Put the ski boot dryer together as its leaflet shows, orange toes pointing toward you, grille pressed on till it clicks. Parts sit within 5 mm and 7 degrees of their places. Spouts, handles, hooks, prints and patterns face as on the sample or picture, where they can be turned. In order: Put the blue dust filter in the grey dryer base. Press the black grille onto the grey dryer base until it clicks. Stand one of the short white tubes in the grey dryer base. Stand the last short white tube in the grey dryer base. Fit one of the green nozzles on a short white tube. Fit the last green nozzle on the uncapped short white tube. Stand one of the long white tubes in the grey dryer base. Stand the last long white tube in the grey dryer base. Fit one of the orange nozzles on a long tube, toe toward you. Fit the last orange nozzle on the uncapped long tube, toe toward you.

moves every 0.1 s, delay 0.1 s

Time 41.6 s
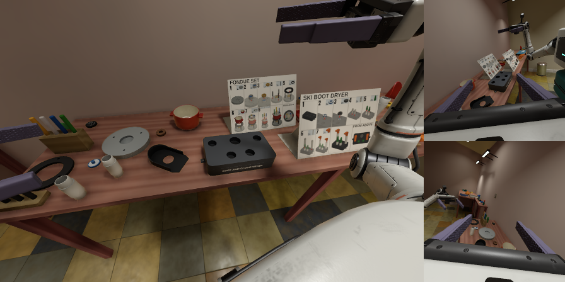C543 R531506342404509525524485596128e601573308 L429543294575517564564503423128e386587201 E475542

hold
R500497500 L500497500
R500490500e500490500 L500490500e500491500
R500482500e500482500 L500482500e500482500
R500477500e501477500 L500478500e499478500
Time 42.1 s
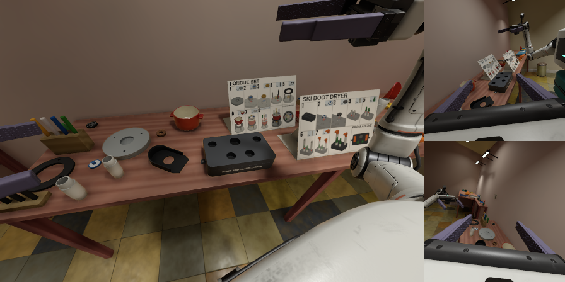C543 R531505342404509525524485596128e602572309 L429543294575517564564503423128e386587202 E475542

R500477500e501477501 L500477500e498478501
R500480500e500480500 L500479500e500480500
R500486500e497486498 L500486500e503483498
L500494500
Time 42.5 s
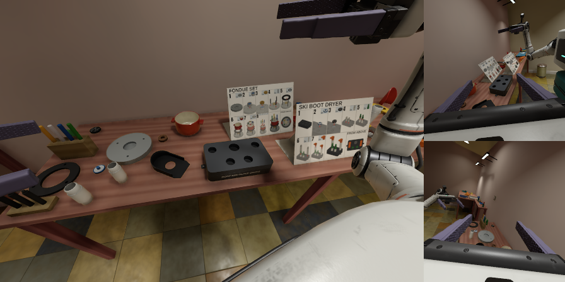C543 R531505342404509525524485596128e602572309 L429543295575517564564503423128e386587202 E475542

hold
hold
hold
hold
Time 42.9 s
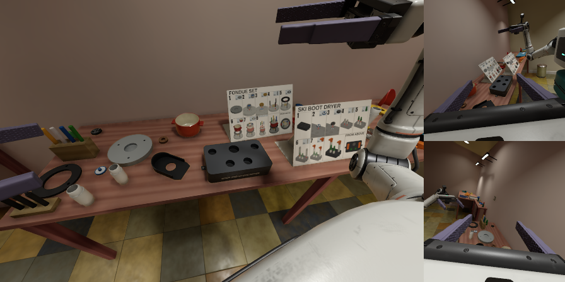C543 R531506342404509525524485596128e601573309 L429543294575517564564503423128e386587201 E475542

B500500501
L500500500 B500500507
B500500518
B500500531
L499500499 B500500542
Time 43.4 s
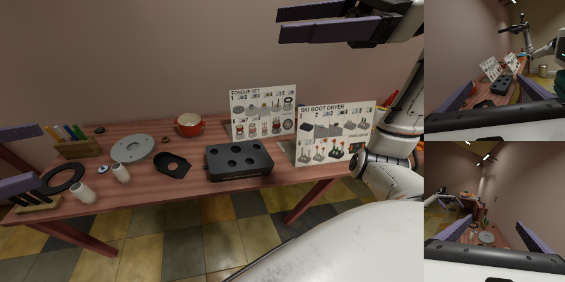C543 R531506342404509525524485596128e600573310 L429543294575517564564503423128e387587199 E475542

R499500500 B500500552
R499499500 B500500560
B500500567
R499500500 B500500572
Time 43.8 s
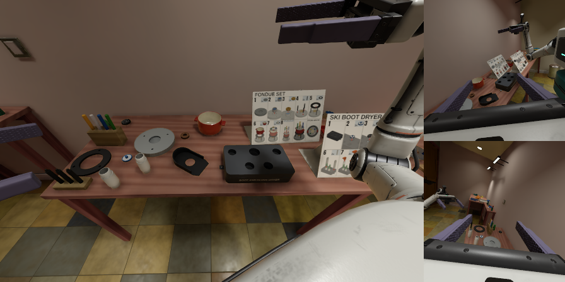C543 R531506342404509525523485596128e599573311 L429543294575517564564503423128e387587198 E475542

L499500499 B500500575
B500500576
L500500500 B500500574
B500500571
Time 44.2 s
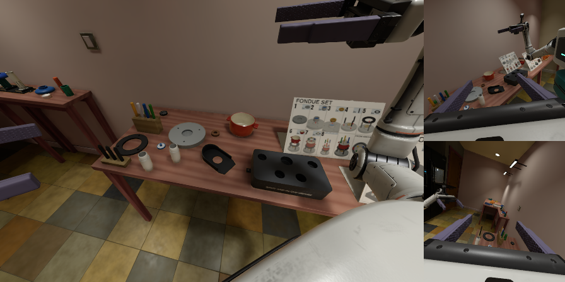C543 R531506342404509525523485596128e599573311 L429543294575517564564503423128e387587197 E475542

B500500566
B500500559
B500500550
R501500500 B500500540
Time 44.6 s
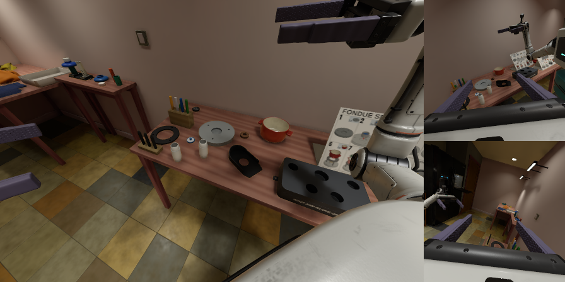C543 R531506342404509525523485596128e600573310 L429543294575517564564503423128e387587199 E475542

L501500501 B500500529
R501500500 B500500517
R502500500 L501500501 B501500506
B507500498
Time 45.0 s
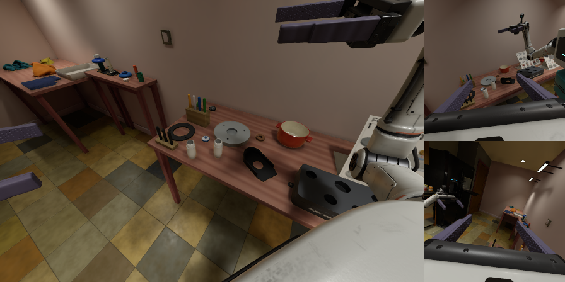C543 R531506342404509525523485596128e601573309 L429543294575517564564503423128e386587201 E475542

B517500494
B528500492
B538500490
B547499487
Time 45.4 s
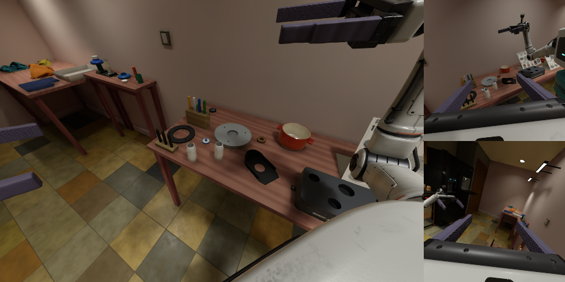C543 R531506342404509525524485596128e601573310 L429543294575517564564503423128e385587204 E475542

B554499484
B560499483
B563499482
B565499481
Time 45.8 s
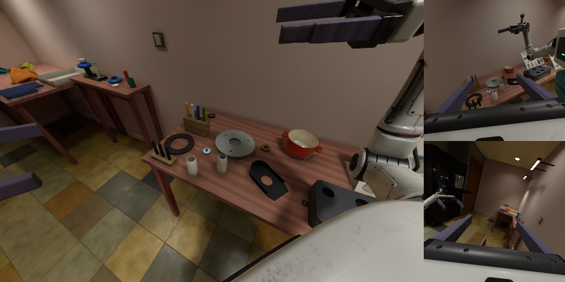C543 R531506342404509525524485596128e601573311 L429543294575517564564503423128e385587205 E475542

B566499481
B564499481
B561499482
B556499484
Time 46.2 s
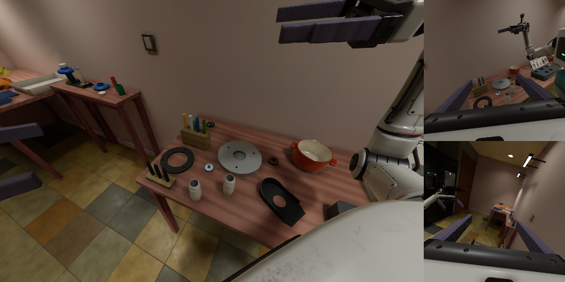C543 R531506342404509525524485596128e601573311 L429544294575517564564502423128e385587205 E475542

B549499486
B541499488
B532500490
B522500493
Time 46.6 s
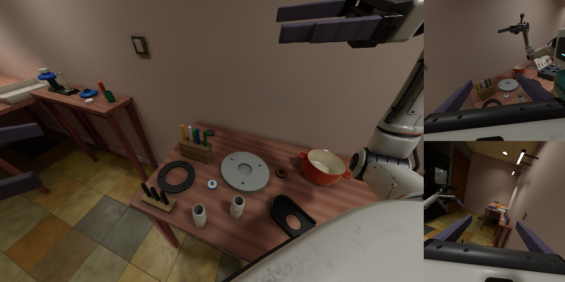C543 R531506342404509525524485596128e601573309 L429544294575517563564502423128e386587203 E475542

B511500497
hold
hold
hold
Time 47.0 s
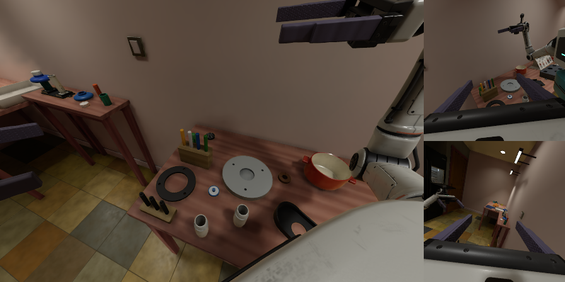C543 R531506342404509525523485596128e601573308 L429543294575517564564503423128e386587201 E475542

hold
hold
hold
R494511507499503497460 L510510505498500502460
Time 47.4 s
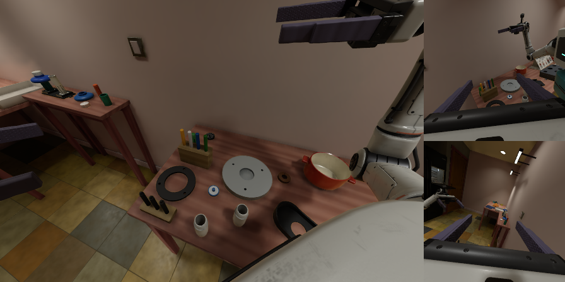C543 R531506342404509525524485596128e601573309 L429543294575517564564503423128e386587201 E475542

R489522516497507493460 L520521510496499505460
R486530521495510490460 L529529514494499508460
R485532523494512489500 L534535516491499510460
R485532522494513489500 L535538518490498511460
